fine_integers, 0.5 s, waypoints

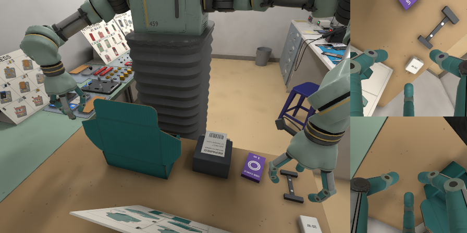R 424 -250 176, 1 0 -100, -17 99 -1, 36, tips 0 -26 146, 22 13 147, -22 13 146. L 480 463 133, 0 2 -100, -93 36 0, 75, tips 0 46 147, 39 -23 147, -40 -23 147. Base. Camera 826 277 555, -75 -26 -61, -30 95 -4
42433,-25010,17634,-2665,31239,-75,3590,0,-2634,14613,2207,1273,14667,-2235,1334,14620,48016,46313,13333,-17681,25816,228,7514,0,4559,14673,3921,-2281,14669,-3981,-2257,14692,0,0,0

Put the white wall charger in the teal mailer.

42428,-25010,17629,-2665,31243,-73,3618,0,-2619,14609,2237,1281,14677,-2270,1369,14580,52489,52847,7432,-23008,20677,-164,7559,0,4594,14723,3948,-2306,14673,-4016,-2268,14696,18,10,1
